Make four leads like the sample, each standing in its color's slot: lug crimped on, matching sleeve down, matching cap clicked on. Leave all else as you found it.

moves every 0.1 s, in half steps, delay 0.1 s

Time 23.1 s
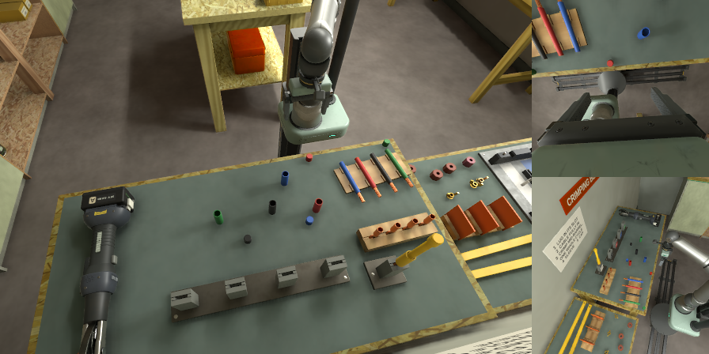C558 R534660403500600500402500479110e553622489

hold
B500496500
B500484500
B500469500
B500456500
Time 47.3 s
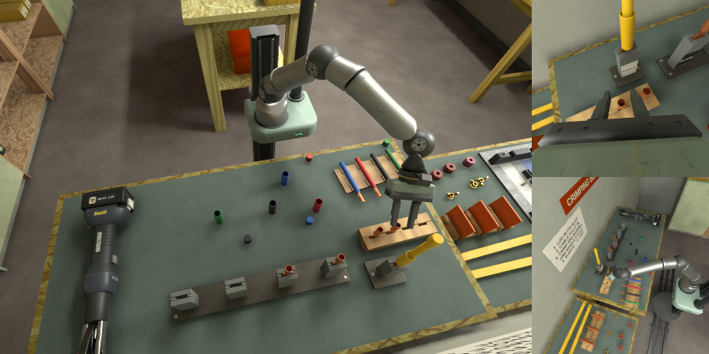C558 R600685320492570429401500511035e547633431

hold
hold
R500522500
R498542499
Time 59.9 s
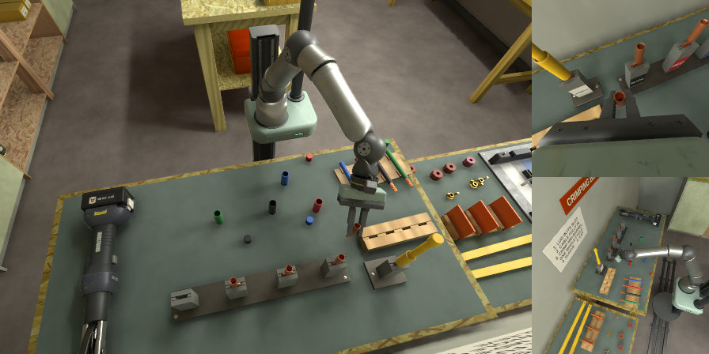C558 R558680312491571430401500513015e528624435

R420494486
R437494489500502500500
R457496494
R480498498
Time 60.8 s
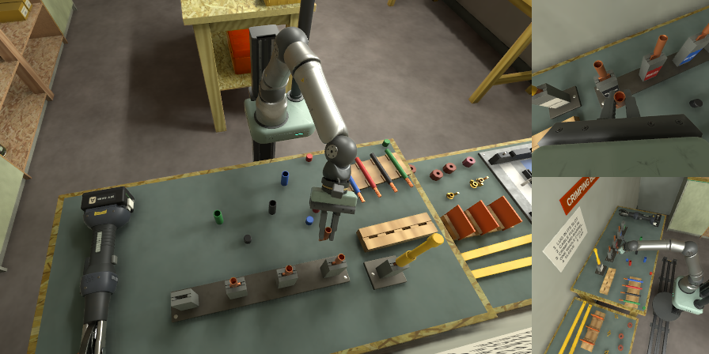C558 R543679309490571430401500514015e522622435

B500482500
B500468500
R494500499500500500500 B500456500
B500448500
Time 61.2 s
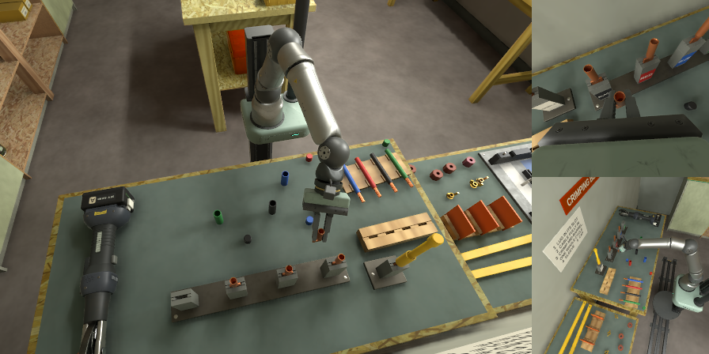C558 R531679307490571430401500515015e509622433

B500442500
B500439501
B500440501
B500444500
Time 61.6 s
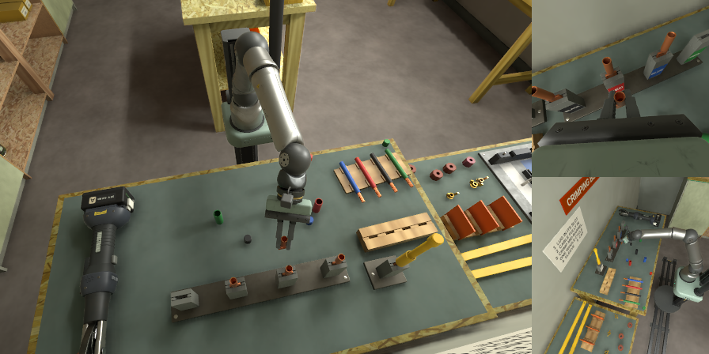C558 R508679302490571430401500514015e483622427

B500450500
B500459500
B500470500
B500482500
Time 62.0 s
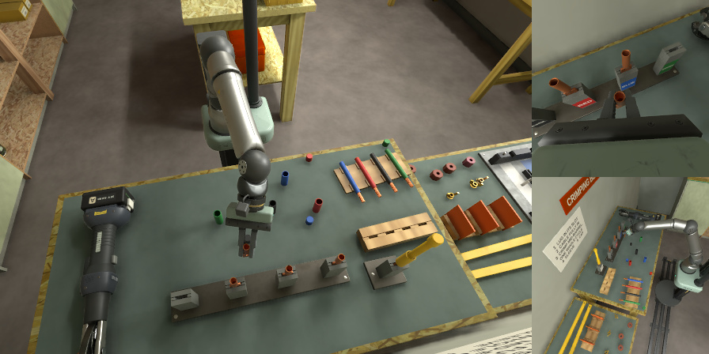C558 R486679297490571430401500514015e464622423

hold
hold
hold
hold
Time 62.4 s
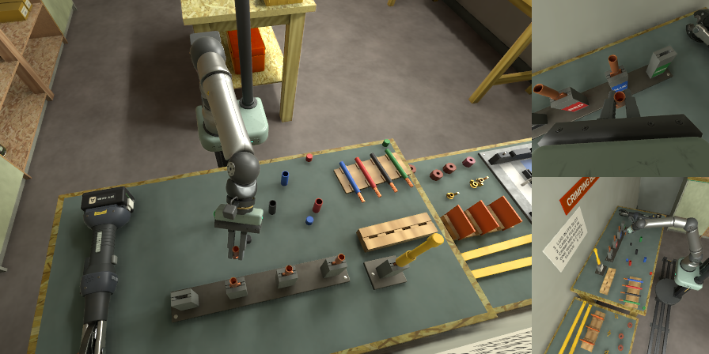C558 R485679297490571430401500514015e463622423

hold
hold
hold
R479492492
R456482481500502500500
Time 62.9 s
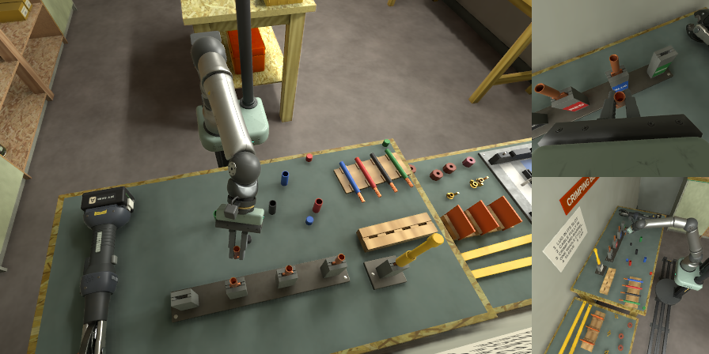C558 R483678296490571430401500514015e462622422

R434476466
R424472456500502500500
R420470446
R421474440499502502500
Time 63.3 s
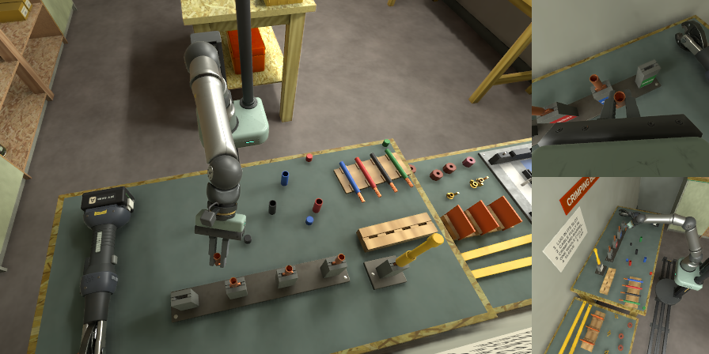C558 R467672286489571431401500516015e456626416

R426486436497504501500
R433500436
R449506449
R468508467500502500500
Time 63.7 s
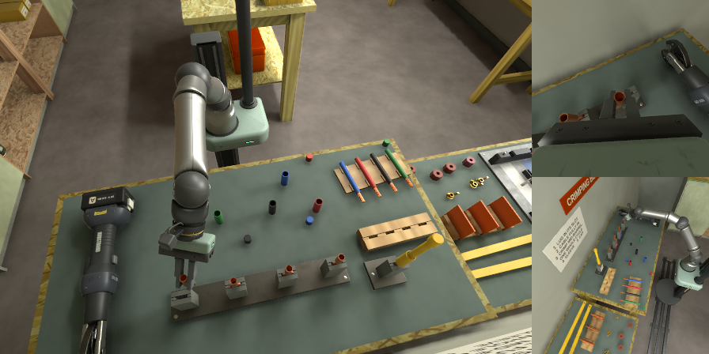C558 R452671273487571430402500518015e451636404

R486504485
hold
R498498499
R500498500
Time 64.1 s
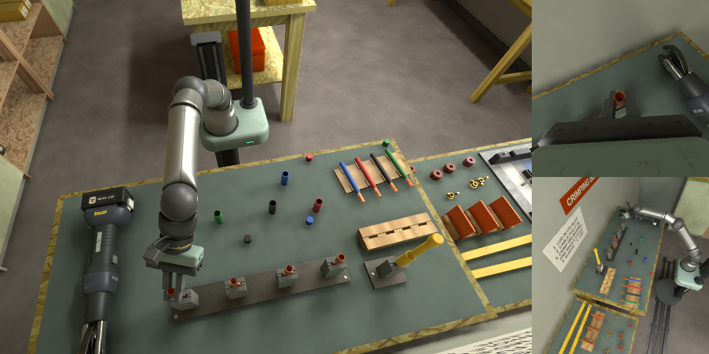C558 R450671271487571430402500518015e450638402

hold
hold
hold
R502504501500496500500
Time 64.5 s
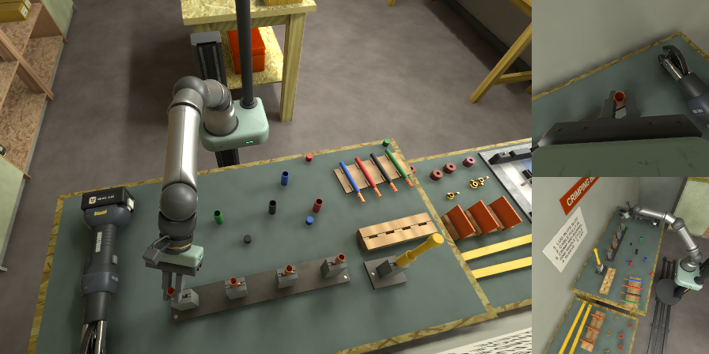C558 R451672271487571430402500518015e450638402

R502508501
R500508500500498500500
R502508501
R500510500
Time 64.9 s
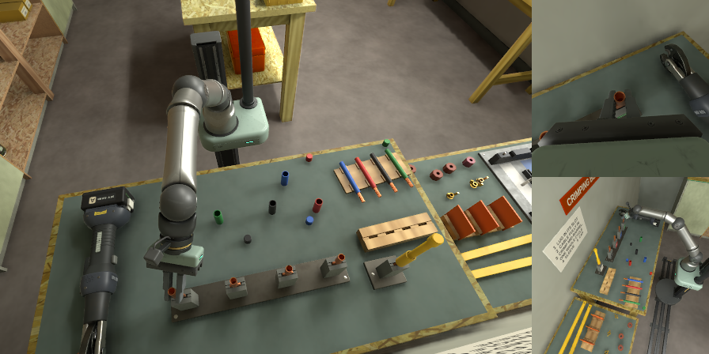C558 R451674271488571430401500516015e450638402

R500512500
R500520500
R500524500
R500522500
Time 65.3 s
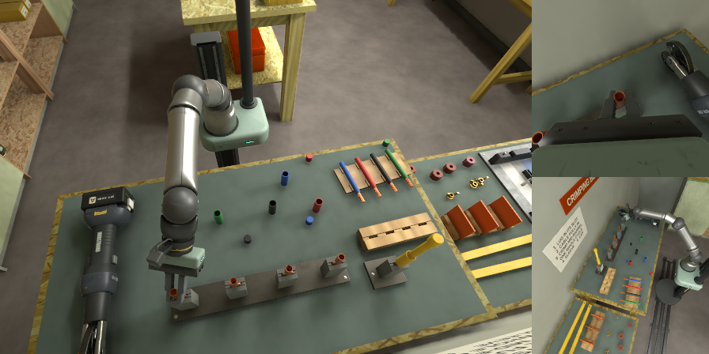C558 R451678271488571430401500516015e450638402

R500520500
R500512500
hold
hold
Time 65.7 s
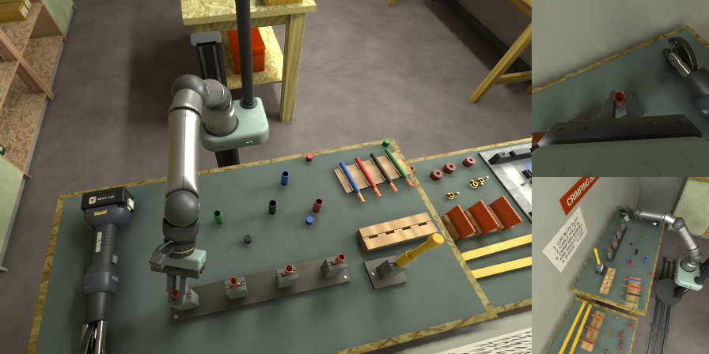C558 R451680271488570430401500516015e450638402

R500502500502500501520
hold
hold
hold
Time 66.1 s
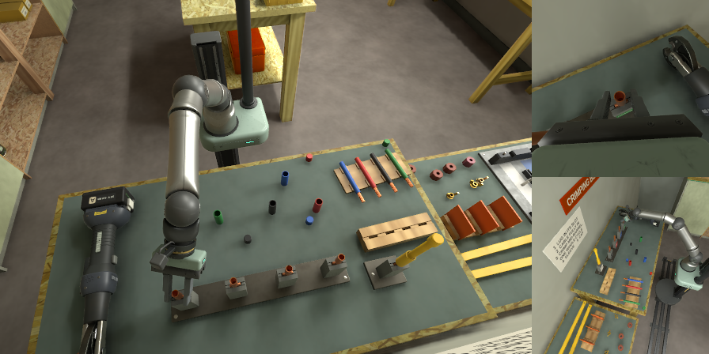C558 R451680271488571430401499516035e450638402

R501490510
R505472526
R510456545
R517448558500498500500
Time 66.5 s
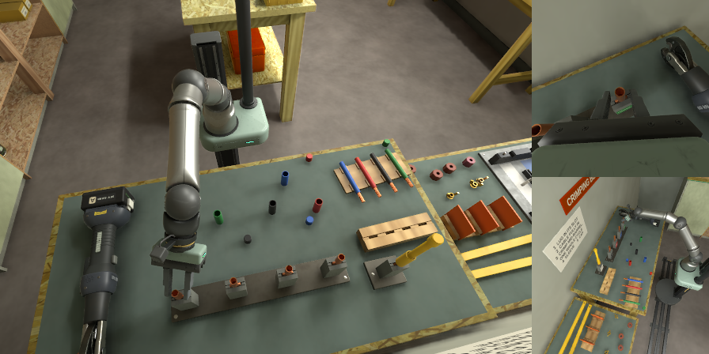C558 R452673278488571430401499516035e450633408

R533456563
R558476564503496499500
R580498561504494500500
R590512557504492500500
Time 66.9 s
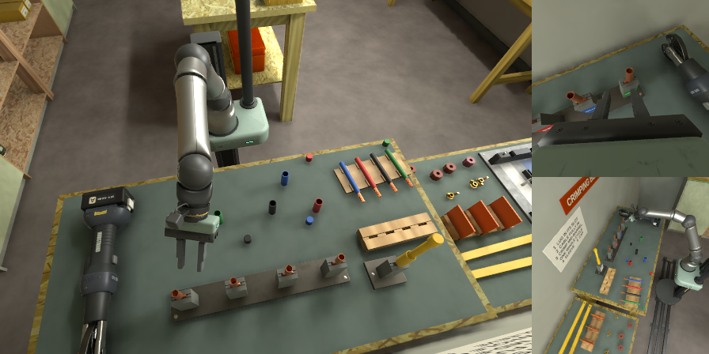C558 R467669292491572431401499512035e454623420

R593518554503492499500e521480535
R593522554504492500500
R593522554504492500500
R593518554504494500500
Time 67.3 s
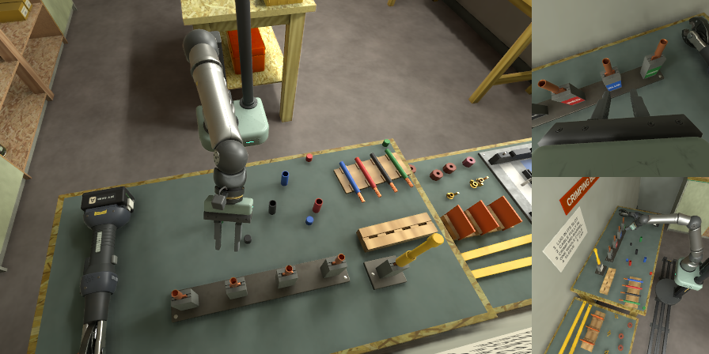C558 R485673303495573432400499507035e459619428

R592516556504494500500
R594516557504492500500
R593516559503492499495
R593514559503492499500
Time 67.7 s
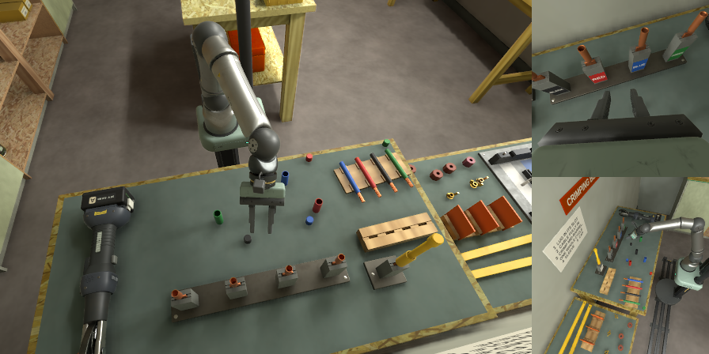C558 R506677316498575434400499501035e465617434

R593514559504492500500
R592516556504492500500
R592518556504492500500
R592518556504492500500
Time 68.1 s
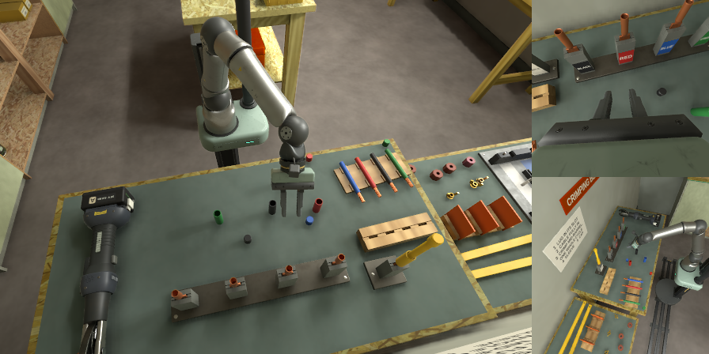C558 R529681331502577436400498494030e471617437

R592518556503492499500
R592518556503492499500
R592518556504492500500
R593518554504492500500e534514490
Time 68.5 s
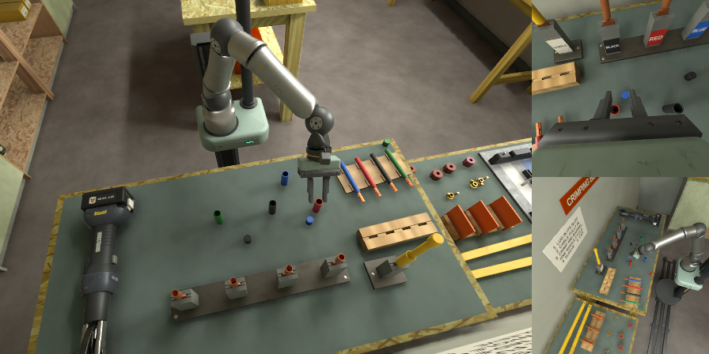C558 R547684342506578438401498489030e478618437

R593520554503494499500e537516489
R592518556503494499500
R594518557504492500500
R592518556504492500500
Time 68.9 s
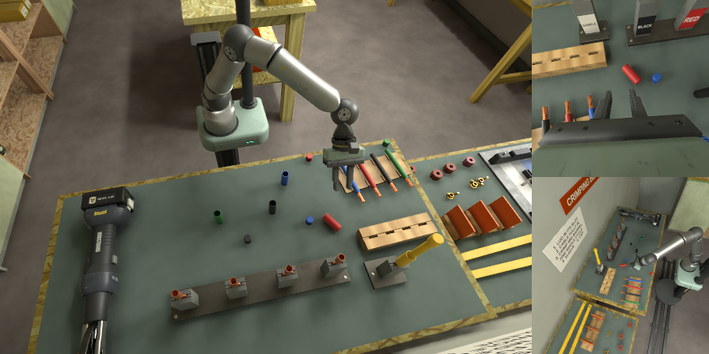C558 R571689356509580441401499483030e487622435

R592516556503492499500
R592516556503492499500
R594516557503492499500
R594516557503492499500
